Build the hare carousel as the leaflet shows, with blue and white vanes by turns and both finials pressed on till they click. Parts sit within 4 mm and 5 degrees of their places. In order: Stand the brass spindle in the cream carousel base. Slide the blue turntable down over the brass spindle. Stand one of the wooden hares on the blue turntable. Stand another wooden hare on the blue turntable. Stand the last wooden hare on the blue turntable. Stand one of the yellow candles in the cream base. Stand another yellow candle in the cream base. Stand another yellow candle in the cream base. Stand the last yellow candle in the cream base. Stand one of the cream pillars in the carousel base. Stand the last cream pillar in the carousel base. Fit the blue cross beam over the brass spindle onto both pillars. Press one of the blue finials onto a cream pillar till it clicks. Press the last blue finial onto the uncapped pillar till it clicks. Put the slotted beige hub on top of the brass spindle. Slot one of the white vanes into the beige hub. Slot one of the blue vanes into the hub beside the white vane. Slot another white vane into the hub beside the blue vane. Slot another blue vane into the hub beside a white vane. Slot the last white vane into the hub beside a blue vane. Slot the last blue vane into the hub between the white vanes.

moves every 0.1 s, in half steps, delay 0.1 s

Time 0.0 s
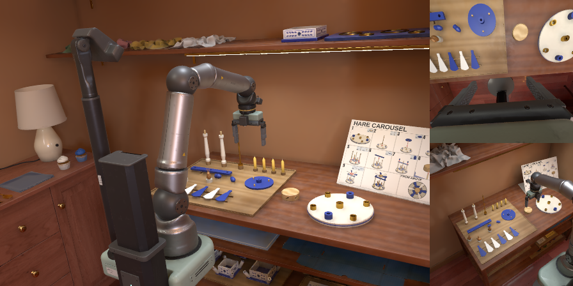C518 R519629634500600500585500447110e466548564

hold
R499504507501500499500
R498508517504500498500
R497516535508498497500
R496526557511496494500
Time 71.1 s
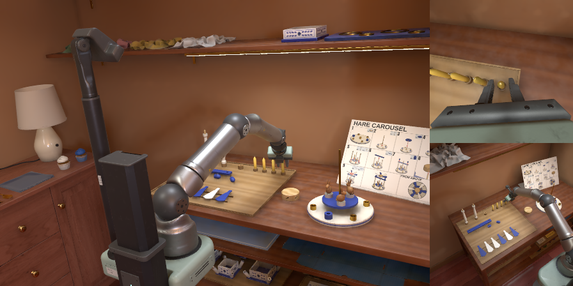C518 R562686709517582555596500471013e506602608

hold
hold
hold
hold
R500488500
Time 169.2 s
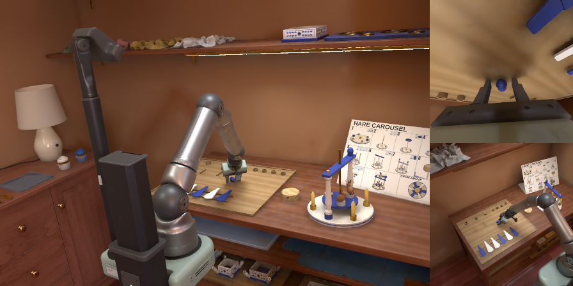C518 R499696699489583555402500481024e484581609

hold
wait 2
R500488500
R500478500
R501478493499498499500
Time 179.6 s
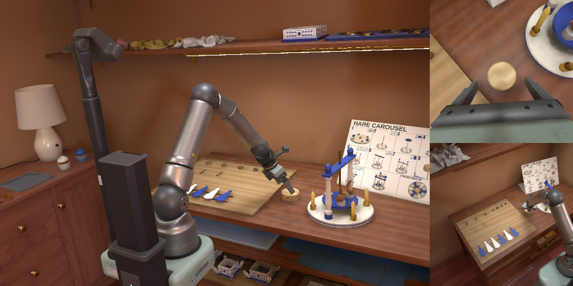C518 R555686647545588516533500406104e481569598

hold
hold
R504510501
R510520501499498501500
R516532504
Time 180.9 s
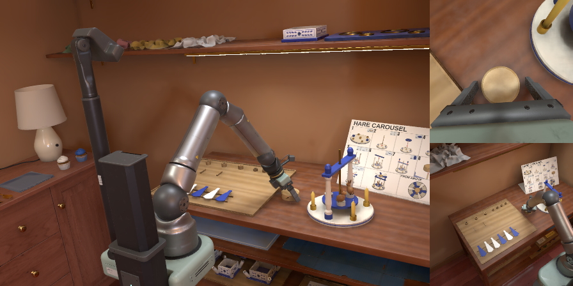C518 R561697649544588515534500406104e487577603

R499500501501500501460
R500500500500500500460
R500500500499500499460
R501500499500500500490
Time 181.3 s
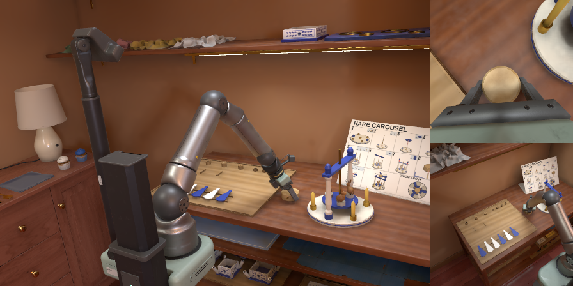C518 R561697649544588516534500406080e488577603

R500500500500500500490
R500500500500500500490
hold
hold
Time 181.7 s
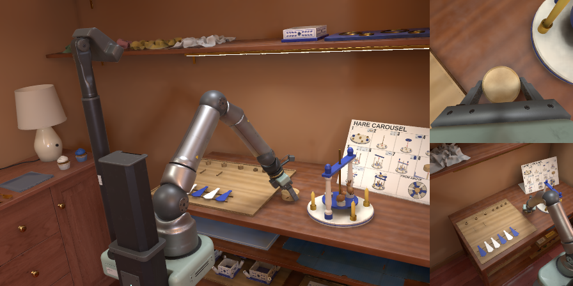C518 R561697649544588516534500406080e488577603

hold
hold
R500490500
R501476499
R512458493500502500500
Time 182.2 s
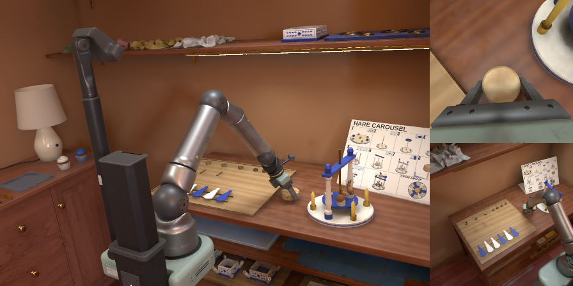C518 R561695649544588516534500406080e487576602

R525442485500504500500
R535426478500504500500
R542414473500506500500
R544410470500506500500
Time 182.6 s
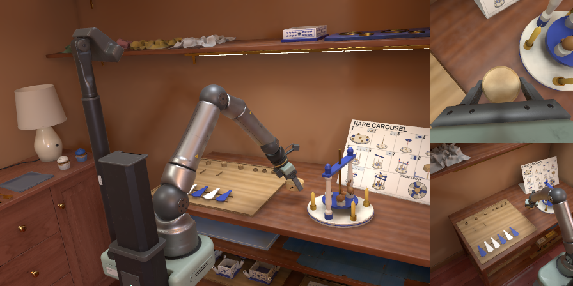C518 R568680644545588514530500405080e489569592

R546410472500506500500e512472443
R547410470500506500500e511476447
R547410470500506500500
R546410472500504500500
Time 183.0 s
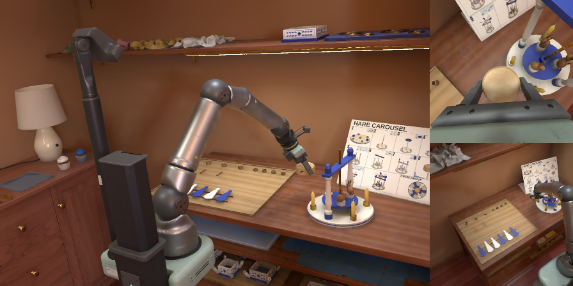C518 R578660638545588512526500403080e491563580

R546410472500504500500
R547410470500506500500
R546410469500506500500
R547412467500506500500
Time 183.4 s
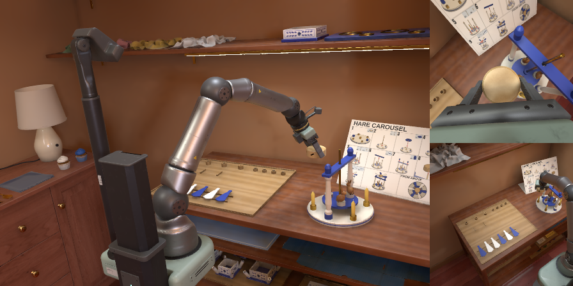C518 R588640631545589511522500403080e492561574

R547416462500506500500
R546428448500506500500
R545442435500508500500
R536468432499508499500
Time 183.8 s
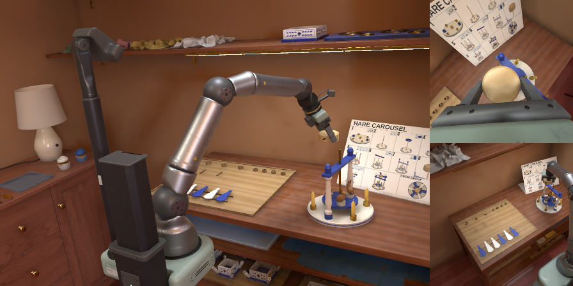C518 R598624620545589508517500402080e494561569

R525494438
R514506456500502500500
R506508470500502500500
R502506486
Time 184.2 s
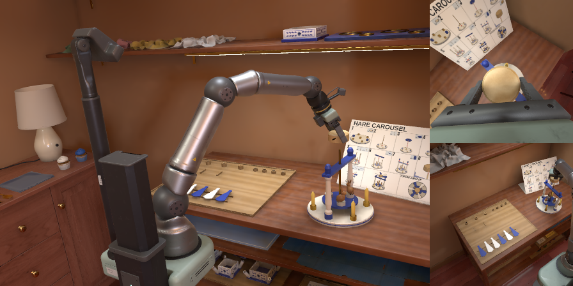C518 R602624610546589507515500401080e494560566

hold
R500502497
hold
R500500500
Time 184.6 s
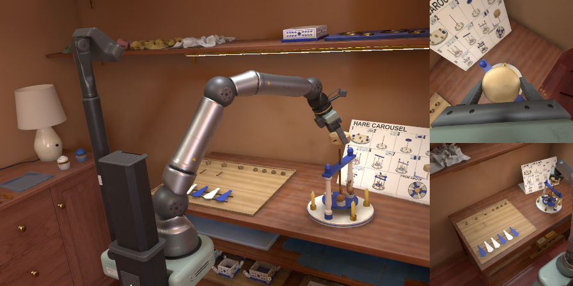C518 R602624609546589507515500401080e494560565

hold
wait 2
R500510500
R500520500503500500500
R501528501
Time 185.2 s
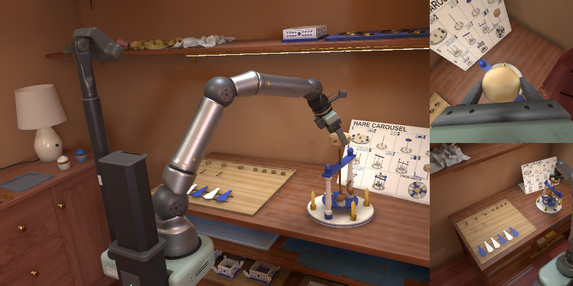C518 R602626609546589507515500401080e495560565

R500530500
R499528501
R499518501
R500514500
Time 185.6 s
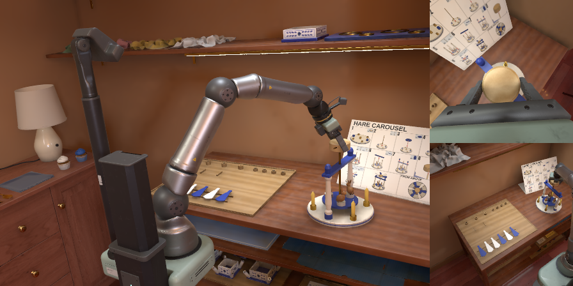C518 R602632609546588508515501401080e495560566

R500514500
R500514500
R500514500
R500514500
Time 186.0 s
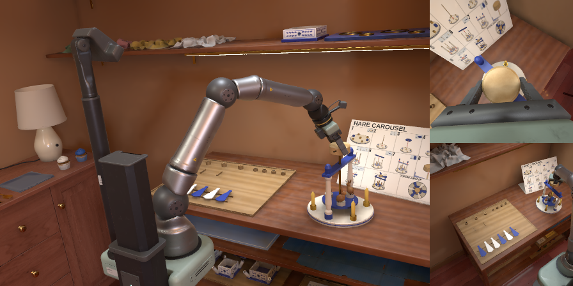C518 R602635609546588508515501401080e496561566

R500512500
R500508500
R500504500
R500502500
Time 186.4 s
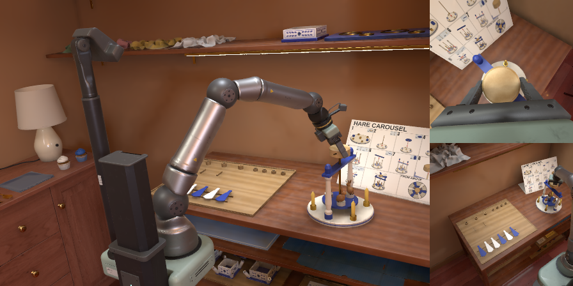C518 R602637609546588508515501401080e496561567

hold
hold
R500500500500500500515
hold
hold
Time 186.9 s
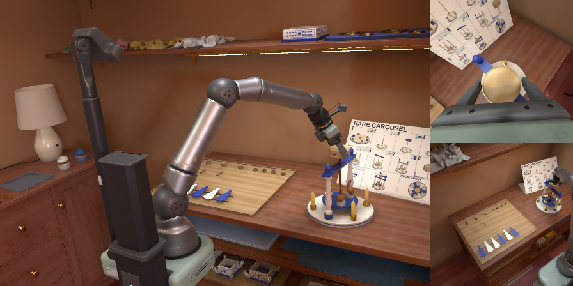C518 R602637609546588508515501401095e496561567

hold
R499498499
R496490499
R489480498
R477464498
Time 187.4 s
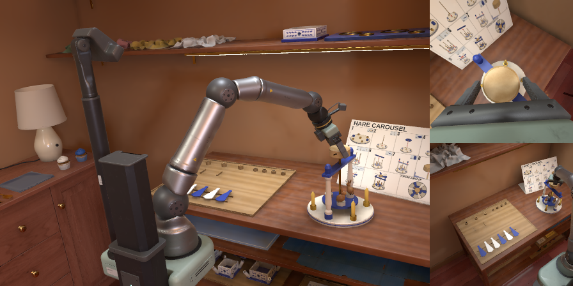C518 R601635609546588508515501401095e495560566

R467456500500498500500
R455470507500494500500
R443494517499492501500
R427518528499488501500
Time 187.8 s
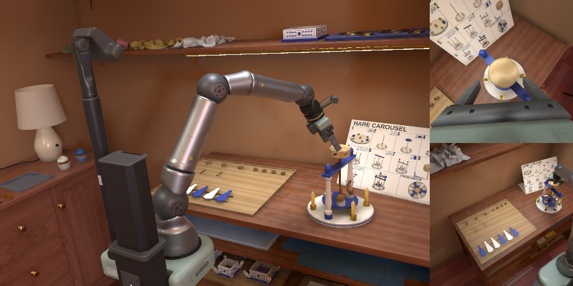C518 R591629610546589509518501402095e487555564

R416534537499484501500
R412540538499482501500
R411542540499482501460
R411542540500482503460
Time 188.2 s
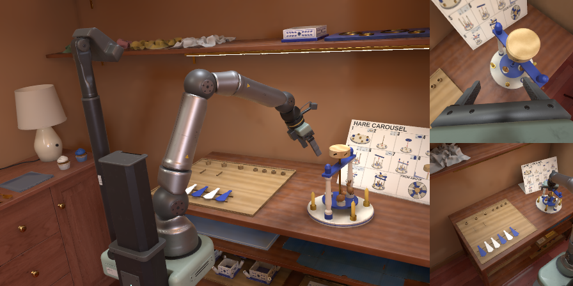C518 R572638619544589514531500405095e478551563

R411542540500482503460
R411542540500482500485
R409542541500480500500
R411540540499480501500
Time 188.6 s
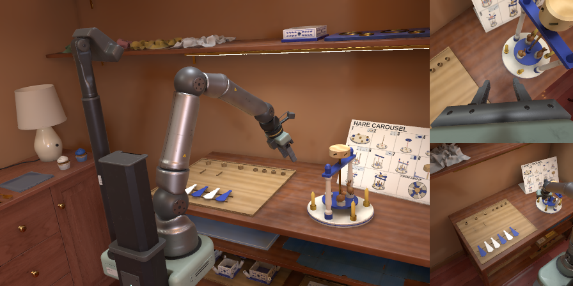C518 R552647627541589520544500410050e471549563

R411542540499482501500
R409542541499482501500
R409542538500482503500
R409542538500482503500
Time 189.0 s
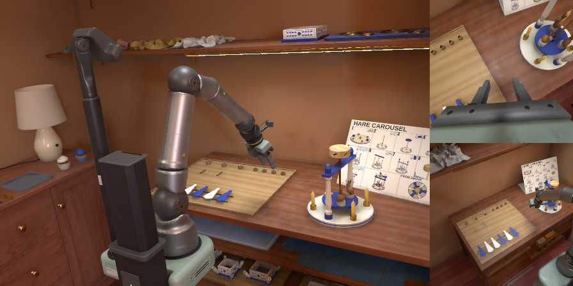C518 R533656636537590525556500417050e467549565

R409542538499482501500e492502517
R408542540499482501500
R411540540499482501500
R411542540499482501500
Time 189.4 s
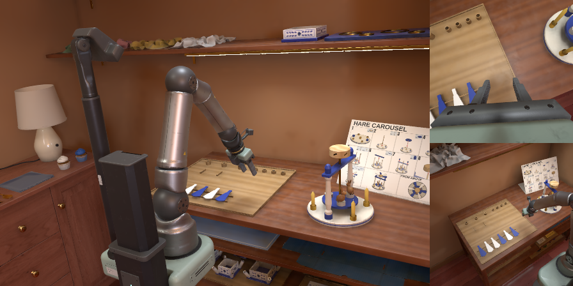C518 R513665645533590529567499426050e464549570

R409544538499482501500
R409542538500482500500
R409540538501482501500
R411540537500482503500
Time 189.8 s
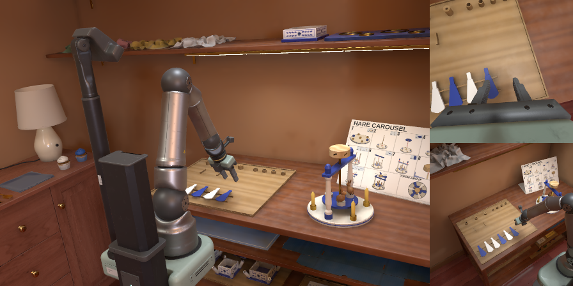C518 R493674653528590533577500436050e459552579

R413540537499482501500
R425536534499484501500
R439528525500488500500
R457518517500492500500
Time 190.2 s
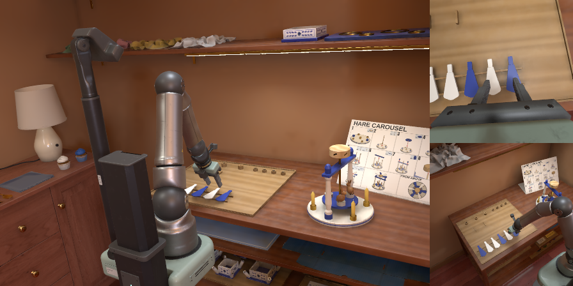C518 R476682660523591535583500445050e451555588

R472512512500494500500
R488506507
R493502504500498500500
R497502500
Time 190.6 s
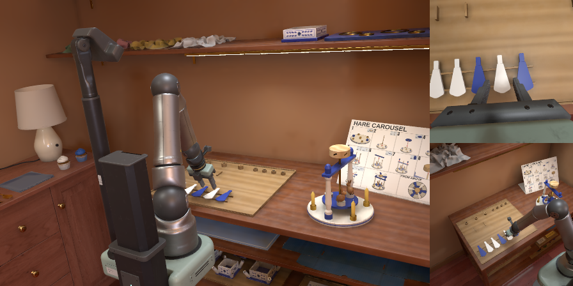C518 R472684662522591536585500448050e449556590

hold
R500500500
hold
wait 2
R503510503
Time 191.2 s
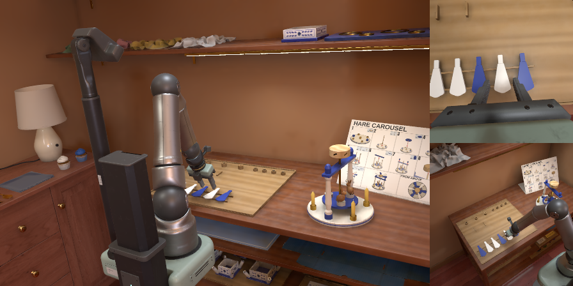C518 R472684662522591536585500448050e449556590

R504520507
R507532512501500501500
R510538515
R509538514
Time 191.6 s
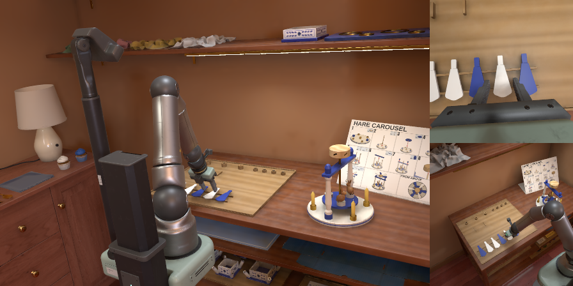C518 R474690664522591536585501448050e447561597

R507530512
R506518508
R503508503
R500502500
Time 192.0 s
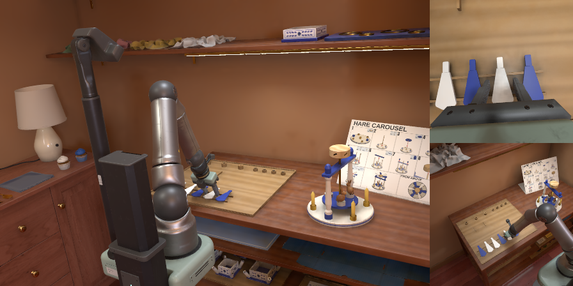C518 R475695666522591536585500448050e444564602

hold
hold
R500500500500502500460
R500500500500502500460
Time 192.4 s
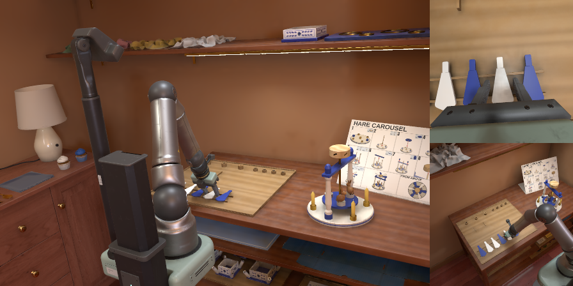C518 R475695666522591536585501447037e444564602

R500500500500500500463
hold
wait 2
R500490500
R500480500
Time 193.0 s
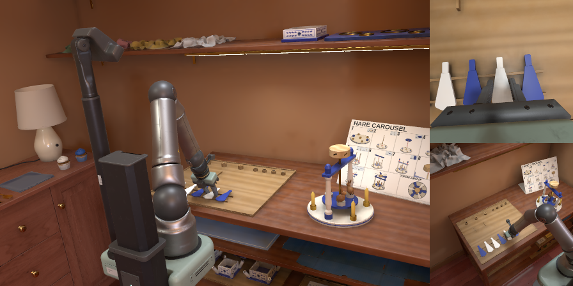C518 R475694666522591536585500447036e445564601

R501476499499498499500
R504474498499496499500e536482473
R515460490498494496500e544474459
R529448478497490494500e546468445
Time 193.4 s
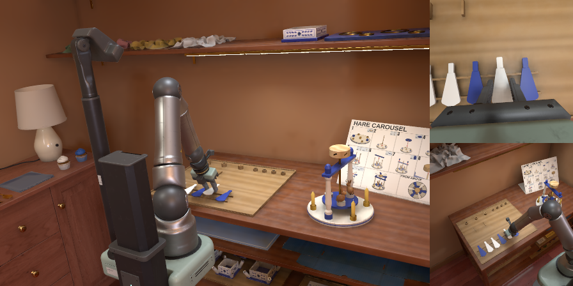C518 R476688665523591536586498449036e452559595

R547444465496488493500e549466433
R564446453496486493500
R572452444497484492500
R576458442497486492500
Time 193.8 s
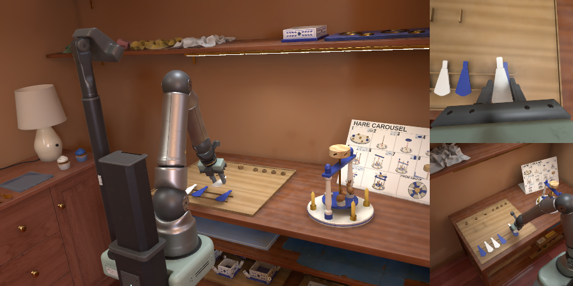C518 R489676655524590536591492459036e462552579

R577462441496486493500
R580462441494486492500
R580462441495486490500
R579464442497486492500
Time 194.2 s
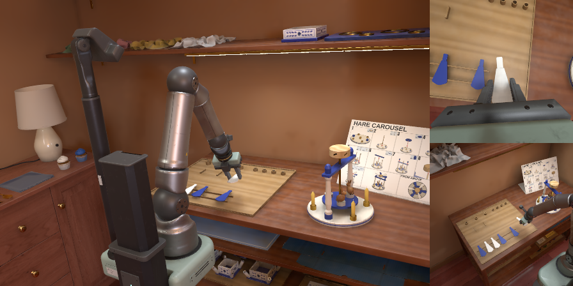C518 R506667643526590536594485469036e467549564

R582464439497486492500
R580464438497486492500
R580462438494486492500
R582462439494486492500
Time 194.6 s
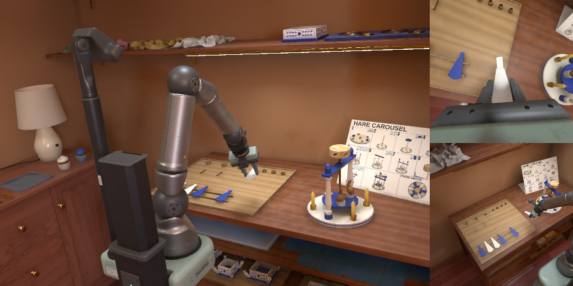C518 R523659629527589536596479480036e468547553

R580462441497486492500
R580462438497486492500
R582462439495486490500e512500464
R580464441495486490500
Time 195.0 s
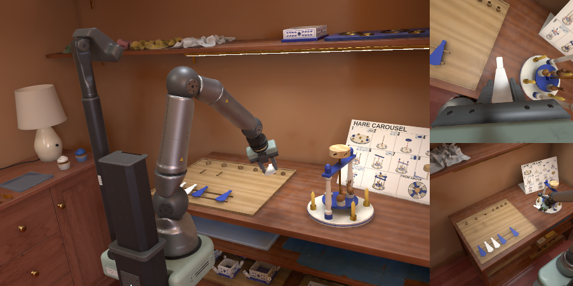C518 R541651616529588537596472491036e469547545

R579464439497486492500
R577464441497486492500
R579464439497486492500
R579464439496488493500
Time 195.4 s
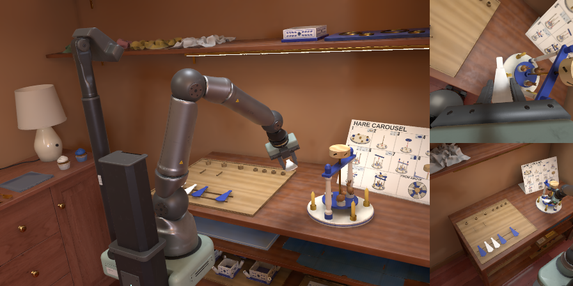C518 R558642603530587538594466502036e474548537

R579462439494488492500
R577464441495486490500
R579464439497486492500
R580464441497486492500
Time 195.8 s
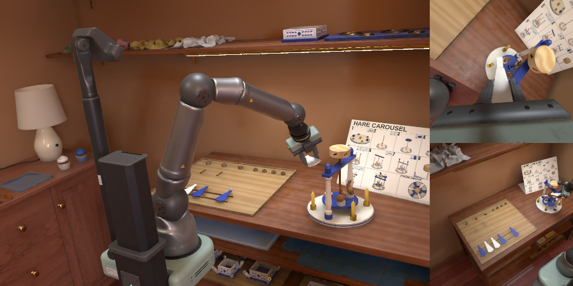C518 R576634590532587538591461513036e481551529

R583466446495486490500
R586470452495486490500e555534461
R591484465495484490500
R591498481497482489500
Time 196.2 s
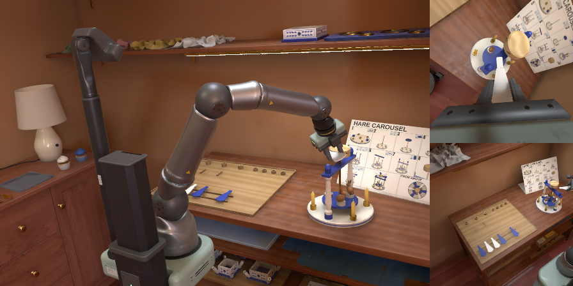C518 R595628579533586539586456525036e494559521

R578512505497484489500
R559520519497488492500
R536520523497494494500
R520516519498496496500
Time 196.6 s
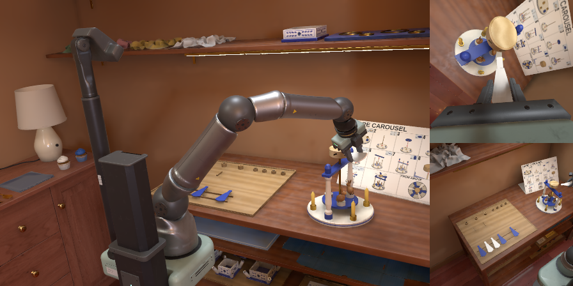C518 R608632582534585540581452534036e506568522

R509508511
R504502504
hold
hold
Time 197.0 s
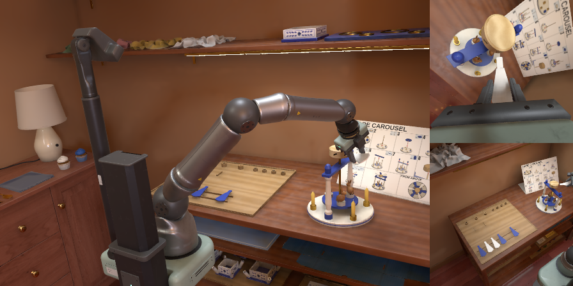C518 R609633583534585540580451535036e508569522

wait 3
R500502506
R498504511
R496504513
R496502510
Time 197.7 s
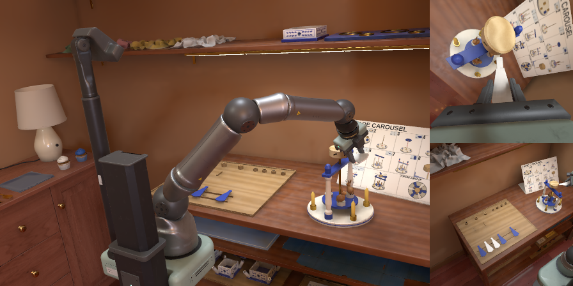C518 R609633585534585540580451535036e508568523

R496502510
R498502511
R496502513
R495502517
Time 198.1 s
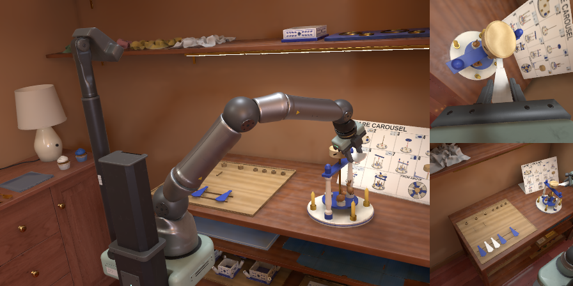C518 R608634587534585540580451535036e508568524

R494502519
R495502517
R495502511
R496502507501500501500
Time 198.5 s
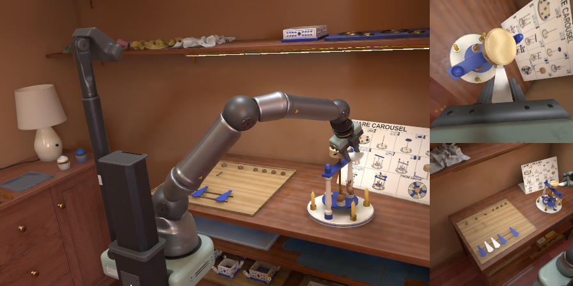C518 R607634591534585540580451535036e508568526

R500502503503498503500
R503504500506498503500
R501506499509498503500
R501506496509498503500
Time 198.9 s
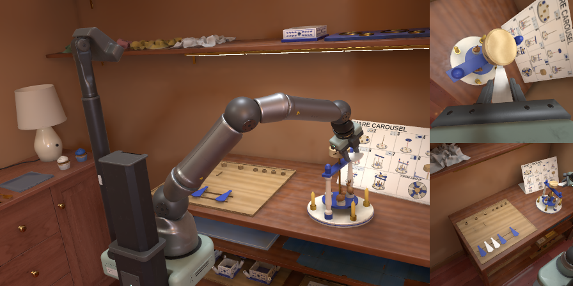C518 R607635591532584544580451534036e509569524

R501506496509496503500
R503504497509496503500
R501504499506498503500
hold
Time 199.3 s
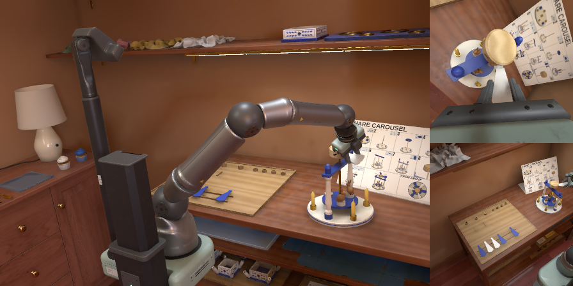C518 R608636591530581550581451533036e511572520

hold
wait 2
R500500500500500500511
hold
hold
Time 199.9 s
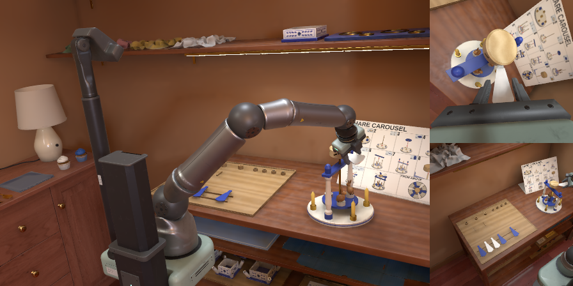C518 R607636591530581550581451533047e511572520

hold
R499494499
R498484496
R496470493
R491452489
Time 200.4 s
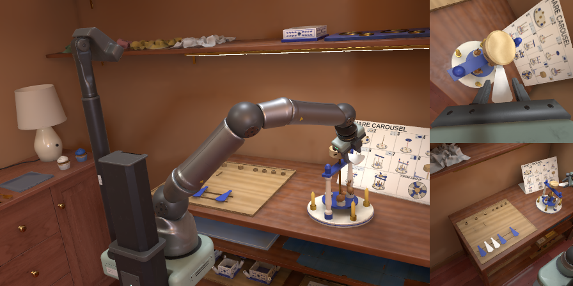C518 R607632590530581550581451533047e509571520

R480454492501502501506
R466472504502506504500
R450496521500508506500
R433516536502510507500
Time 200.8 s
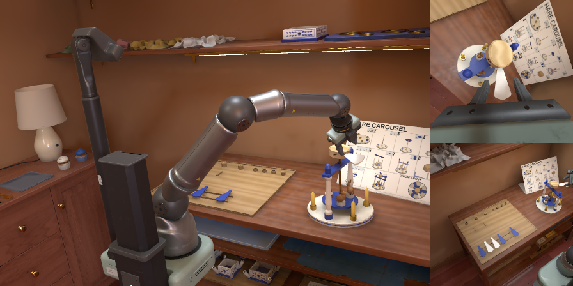C518 R600626591530582549583452529053e502565521

R422530542502512510500
R416536542499514513500
R411536545496516513500
R411536545495516511500
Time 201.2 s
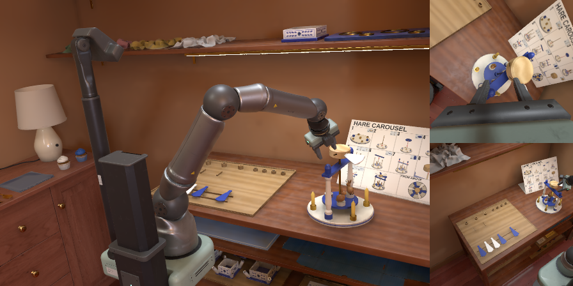C518 R581634600528584546589459520053e492556527

R411536545495514514500
R411538545495514514500
R411538545493516513500
R410536547492516514500
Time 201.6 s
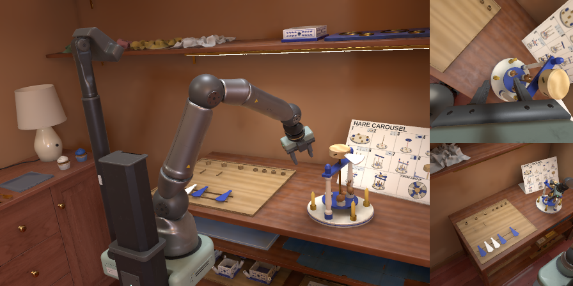C518 R562642610525589539594469510053e483551537

R411536545492514514500
R412536544495514511500
R411536545496516510500
R412536547496516510500
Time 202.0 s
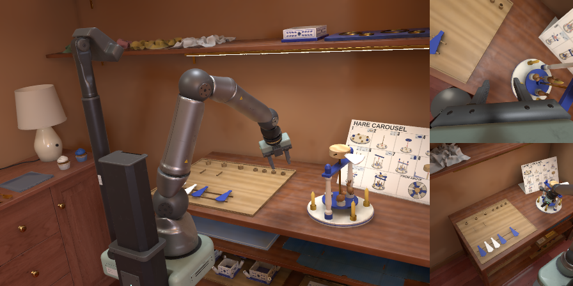C518 R542650620521592532598478500053e476548546

R412534547497516509500
R412534547500516508500
R411534548503516506500
R414536548504516504500
